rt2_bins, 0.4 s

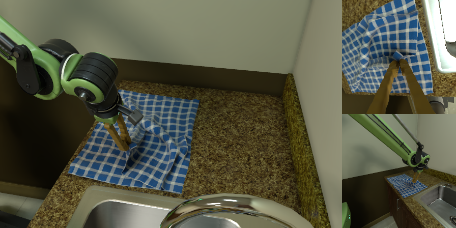R 725 86 1012, 1 34 -94, 2 -94 -34, 1. Camera 1025 -463 1555, -24 77 -59, 95 30 0

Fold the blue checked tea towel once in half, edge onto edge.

0 93 112 135 137 48 188 242
